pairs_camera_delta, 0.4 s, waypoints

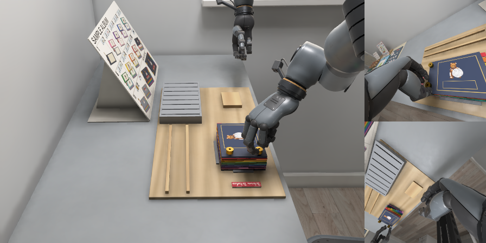R 194 -232 1188, -1 73 -68, 2 68 73, 15, tips 17 31 124, 25 63 125, 6 62 125, -13 40 66. L 184 54 860, 1 85 53, 85 -28 44, 21, tips 17 -28 123, 25 -65 125, 6 -66 124, -13 -40 66. Base. Camera 582, -1 -85 -53

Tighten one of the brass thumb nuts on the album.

R: position x=+0 y=+0 z=+0 grip=+1 thumb thumb_x=+0 thumb_y=+0 thumb_z=+0 index index_x=+0 index_y=+0 index_z=+0 middle middle_x=+0 middle_y=+0 middle_z=+0 ring ring_x=+0 ring_y=+0 ring_z=+0 | L: position x=+1 y=+6 z=+4 grip=+1 thumb thumb_x=+0 thumb_y=+0 thumb_z=+0 index index_x=+0 index_y=+0 index_z=+0 middle middle_x=+0 middle_y=-1 middle_z=+0 ring ring_x=+0 ring_y=+0 ring_z=+0 | base forward=+0 left=+0 turn_left=+0.0
